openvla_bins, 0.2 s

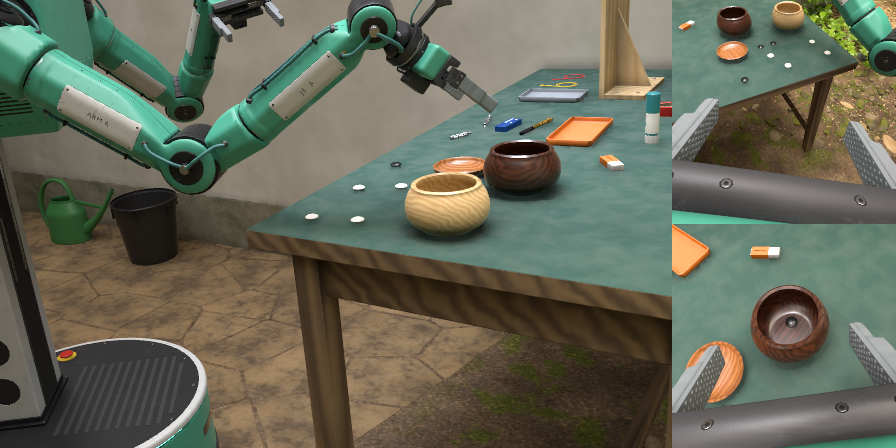R 216 -202 1220, 78 49 38, 26 31 -92, 110. L -174 -417 1627, 49 63 -60, -87 36 -33, 110. Camera 425, -10 -93 -35

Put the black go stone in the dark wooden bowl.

done
